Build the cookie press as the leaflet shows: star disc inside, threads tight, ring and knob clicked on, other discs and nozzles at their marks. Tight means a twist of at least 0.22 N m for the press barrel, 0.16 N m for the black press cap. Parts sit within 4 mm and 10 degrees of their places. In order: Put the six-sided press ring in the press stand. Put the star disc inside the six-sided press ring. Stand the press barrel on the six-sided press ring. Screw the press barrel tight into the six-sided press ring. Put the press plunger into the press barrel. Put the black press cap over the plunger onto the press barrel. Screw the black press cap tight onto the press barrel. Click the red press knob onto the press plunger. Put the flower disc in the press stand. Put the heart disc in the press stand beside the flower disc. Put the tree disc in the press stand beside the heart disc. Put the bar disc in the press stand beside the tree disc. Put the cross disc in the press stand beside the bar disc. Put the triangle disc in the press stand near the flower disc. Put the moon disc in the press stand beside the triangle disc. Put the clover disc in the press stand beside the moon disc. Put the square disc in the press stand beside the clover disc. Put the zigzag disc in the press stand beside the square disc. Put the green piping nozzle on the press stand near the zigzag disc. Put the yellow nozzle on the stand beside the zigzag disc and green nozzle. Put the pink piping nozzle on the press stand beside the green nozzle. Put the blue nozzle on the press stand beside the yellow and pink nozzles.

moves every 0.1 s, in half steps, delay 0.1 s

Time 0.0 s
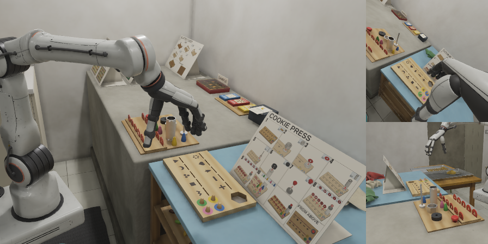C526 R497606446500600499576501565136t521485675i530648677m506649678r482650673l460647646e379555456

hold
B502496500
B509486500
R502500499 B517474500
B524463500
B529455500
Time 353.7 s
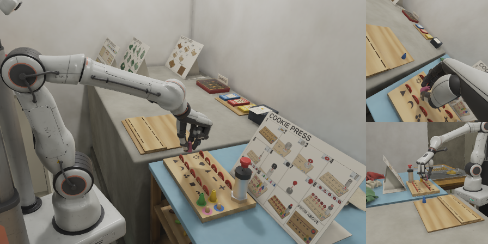C526 R517646494502600501570498571011t522549676i533581677m509583677r486560580l469559572e399558438

R525500394496528500500
R523500395497526499500
R523502395497526499500
R521502396496528500500
R520502394496528500500
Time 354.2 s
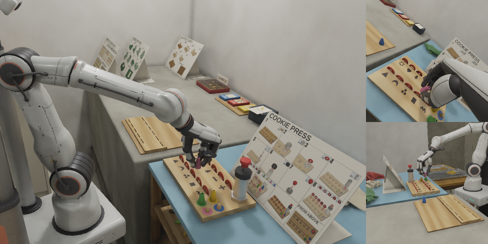C526 R523646466502600501586497551011t522549676i533581677m509583677r486560580l469559572e395559444

R520504394496526500500
R521512396496526500500
R519528410496522500500
R514542425496518500500
R510546449496510500500
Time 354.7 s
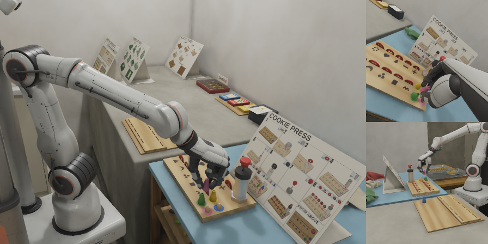C526 R528650440502600500595498530011t522549676i533581677m509583677r486560580l469559572e401557449

R505540473496506500500
R500522491
R499508498
R500500500
hold
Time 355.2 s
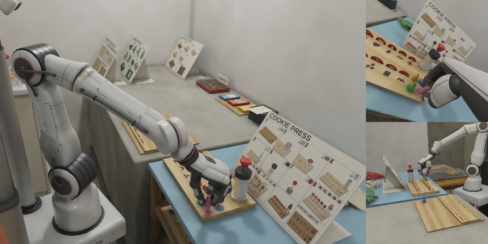C526 R529657435502600498596498527011t522549676i533581677m509583677r486560580l469559572e404557448

hold
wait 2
R501502502
hold
R499500503
hold
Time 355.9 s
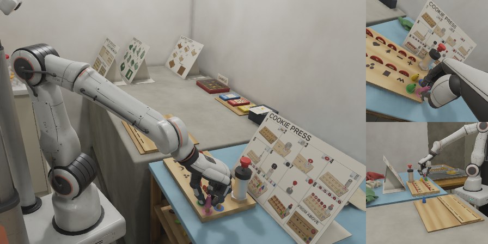C526 R529657435502600498596498527011t522549676i533581677m509583677r486560580l469559572e404557448

hold
R499504498502500499500
R499510498
R499518498
R500522500
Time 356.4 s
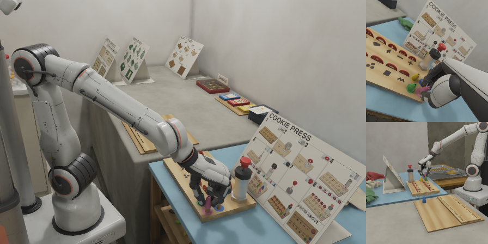C526 R529658435503600499596498527011t522549676i533581677m509583677r486560580l469559572e404556448

R500520500
R500516500
hold
Rt500522493m499488495r500501499
hold
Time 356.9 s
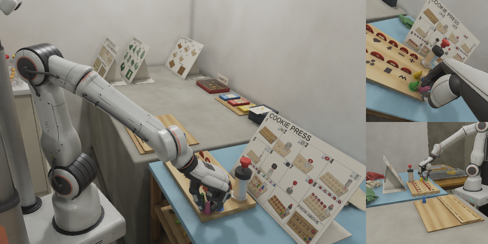C526 R529662435503600499596498527011t522549676i533581677m509583677r486560580l469559572e406556448

hold
R500500500t501516495i499493498m500491496r500501500
R500502500t501505499i500498500m500497499r499500500
Rt500499500i500501500m500501500r500499500
Rt500499500i500501500
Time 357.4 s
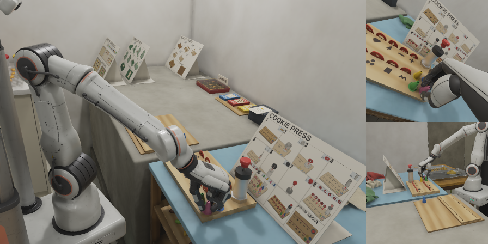C526 R529663435503600499596498527012t521549676i534581678m508584678r485561579l469559572e406556448

Rt500498500i500502500m500502500
Rt500498500i500502500m500502500r500501500
Rt500495500i500506500m500506500r500500502l500499502
R500496500i500507500r500496504
R500488500r500498508l501497507
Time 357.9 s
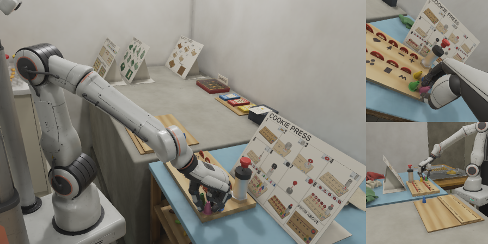C526 R529662435503600499596498527024t521543676i534588677m508590678r486559582l468559574e406556448

R498480501m501501500r500499506l501499504
R498470505500498500500r500500504l501498507
R499462516500496500500r500500503l501499506
R496454539500492500500r500500503l501498504
R490450566500488500500r500500503l501500502
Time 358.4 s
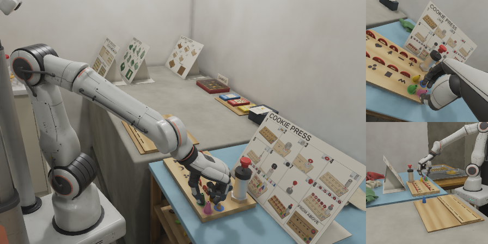C526 R529654439503600499595497530027t521542676i534590678m509591678r486557590l470555583e401557448

R487462587501482502500r500500503l500500501
R487478598501478502500r500500503
R486492601501476502500
R485496603503476501500
R485500603503476501500
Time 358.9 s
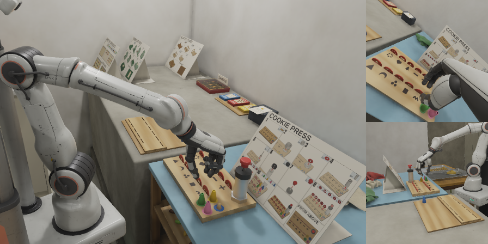C526 R525648465503600498588499548027t521542676i534590678m509591678r486557593l469555584e396558443

R484502606503474501500
R484502604503474501500
R484500606503474503500
R484500606505476502500
R484500606504476500500
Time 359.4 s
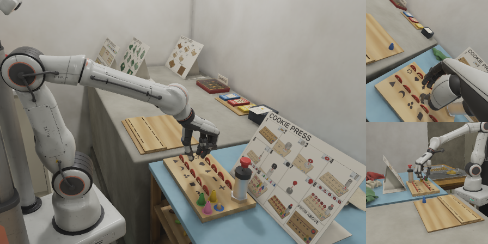C526 R521648493502600498574500567027t521542676i534590678m509591678r486557593l469555584e403557438

R484500604503474501500
R485500603503476503500
R484500606505476502500
R484500606504474500500
R485500601504476500500
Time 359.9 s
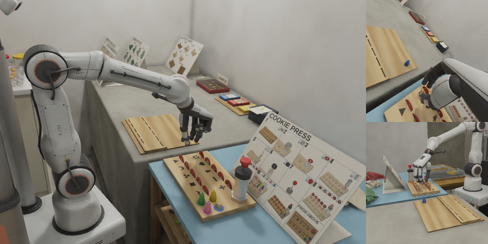C526 R516648522502600498557501582027t521542676i534590678m509591678r486557593l469555584e416555441

R485502603505476502500
R484504604503476503500
R485510601503476501500
R487526592504480500500
R488540576504486500500
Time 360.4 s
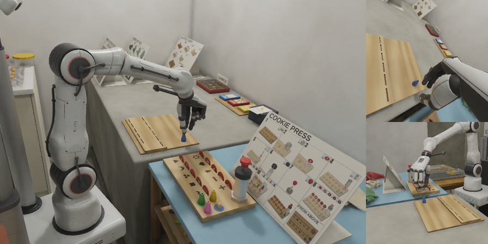C526 R512651549501600498537502593027t521542676i534590678m509591678r486557593l469555584e430556452

R494542549504490500500
R496536526
R499518507
hold
hold
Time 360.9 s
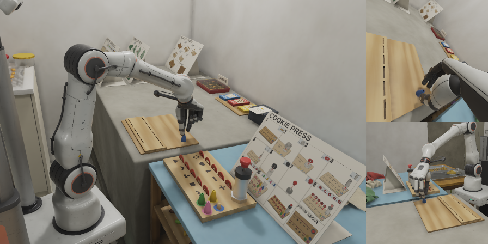C526 R511658557501600499533501594027t521542676i534590678m509591678r486557593l469555584e434557457

hold
R499500498
R499500498
hold
R498500496
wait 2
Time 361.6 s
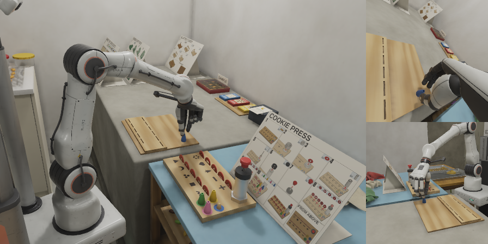C526 R511658556501600500533500594027t521542676i534590678m509591678r486557593l469555584e434557456

hold
R501518497498498501500t501504501i500497501m500495500
R500536496499498503500
R501540497t501504500i500495500m500494500
R501530497t500506500i500493500m500494500
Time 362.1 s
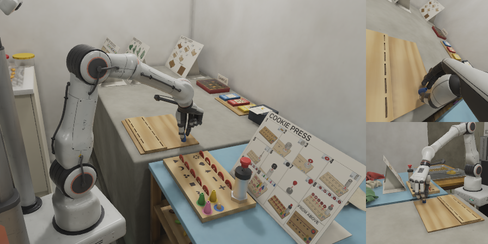C526 R511665556499600499532501595019t521546677i534587678m509586678r486557593l469555584e437558458

R499518498i500494500m500494500
R499510498t500505500i500494500m500494500
Rt501509497i499496498m499496498r500500499l501500499
Rt502519493i498492496m499493495r500500496l501501496
Rt503527490i497489495m499490494
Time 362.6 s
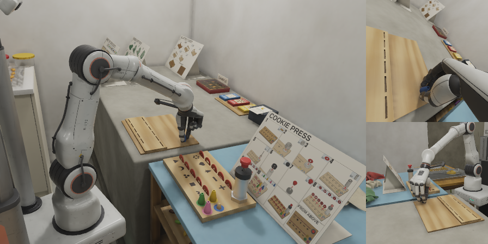C526 R511667556500600499532501595012t522548677i534582678m509582678r486557592l470556583e437558459

Rt502525491r500500496l501501496
Rr500500496l501501497
Rm500489495r500500496l501501497
Rt503523492r500501496l500501497
R497498497r499501496l500501497
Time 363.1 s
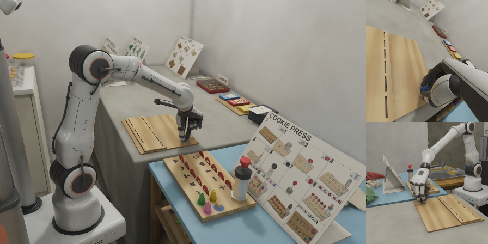C526 R511667556500600499533501595011t521550676i534582678m509582678r486557585l470557577e437558459

R497488497
R499476498m499488494r499501496l500501497
R501466497
R499464498
R499476498i497488496r500502499l500501499
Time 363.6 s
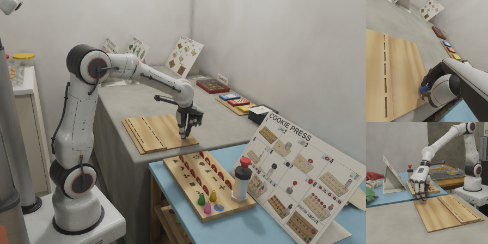C526 R511661556500600499533501595011t520550676i534582678m509582678r486558581l469559573e435557457

hold
hold
Rr500502499
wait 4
R500482489500504500500
R501464478500508500500
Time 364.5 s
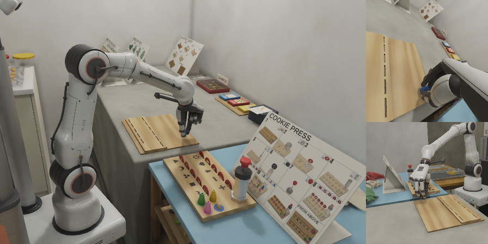C526 R511660556499600499533501594011t520550676i534583678m509582678r486561579l469560572e435557456

R503450453500514500500
R505446429499520498500
R505452414499526498500
R505466405499532498500
R506482403499534498500
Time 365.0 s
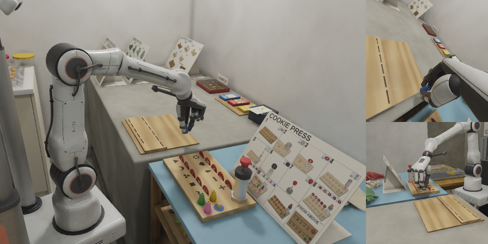C526 R512648539500600500550500587011t520550676i534583678m509582678r486561579l469560572e421555443

R506492401497534499500
R507498404497534499500
R508500406497536499500
R510500405497536499500t505523492
R512500406495534498500
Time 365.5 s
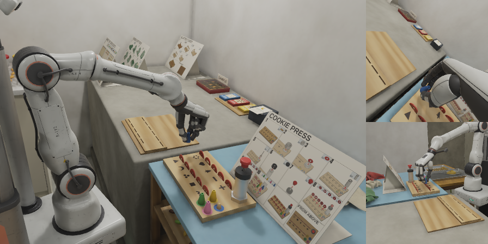C526 R514646513502600501576498565011t520550676i534583678m509582678r486561579l469560572e404557434

R515500407495536498500
R518500408497536499500
R522500409497536499500
R526500411495536498500
R527500415495536498500
